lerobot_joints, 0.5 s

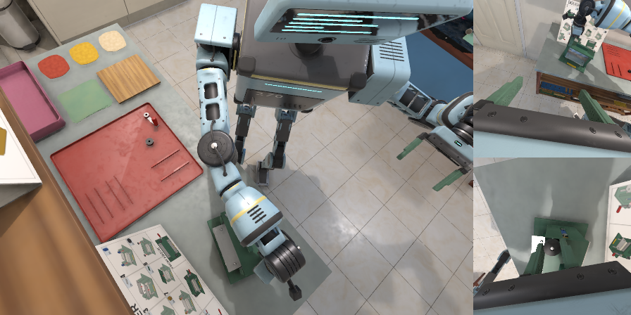R joints 109 -5 -79 38 -104 92 -7, 637 -9 145, 0 0 -100, 76 -66 0, 31. L joints 22 60 50 134 -76 90 -6, 367 368 351, 58 -53 -62, -67 -75 1, 110. Torso joints 414. Base. Camera 664 -170 947, -41 4 -91, -10 99 9
{"right_j1.pos": 108.8, "right_j2.pos": -5.1, "right_j3.pos": -78.6, "right_j4.pos": 37.7, "right_j5.pos": -103.8, "right_j6.pos": 91.7, "right_j7.pos": -7.2, "right_grip.pos": 28, "left_j1.pos": 21.5, "left_j2.pos": 60.2, "left_j3.pos": 49.5, "left_j4.pos": 134.0, "left_j5.pos": -76.0, "left_j6.pos": 90.4, "left_j7.pos": -5.6, "left_grip.pos": 100, "t1.pos": 413.6, "forward.pos": 0.0, "left.pos": 0.0, "turn_left.pos": 0.0}

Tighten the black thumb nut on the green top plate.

{"right_j1.pos": 108.0, "right_j2.pos": -4.4, "right_j3.pos": -76.5, "right_j4.pos": 39.3, "right_j5.pos": -105.9, "right_j6.pos": 92.5, "right_j7.pos": 57.1, "right_grip.pos": 0, "left_j1.pos": 21.5, "left_j2.pos": 60.2, "left_j3.pos": 49.6, "left_j4.pos": 134.1, "left_j5.pos": -76.0, "left_j6.pos": 90.4, "left_j7.pos": -5.5, "left_grip.pos": 100, "t1.pos": 413.7, "forward.pos": 0.0, "left.pos": 0.0, "turn_left.pos": 0.0}
